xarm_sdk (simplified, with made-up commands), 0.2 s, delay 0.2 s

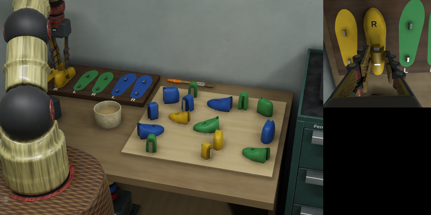R 780 293 877, 0 0 -100, -2 -100 0, 26. Base. Camera -885 -600 1822, 81 24 -53, 27 -96 -2
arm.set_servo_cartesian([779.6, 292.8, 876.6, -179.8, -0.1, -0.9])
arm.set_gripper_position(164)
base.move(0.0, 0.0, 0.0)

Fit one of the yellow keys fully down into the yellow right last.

arm.set_servo_cartesian([779.5, 292.7, 865.0, -179.8, -0.1, -0.9])
arm.set_gripper_position(0)
base.move(0.0, 0.2, 0.0)
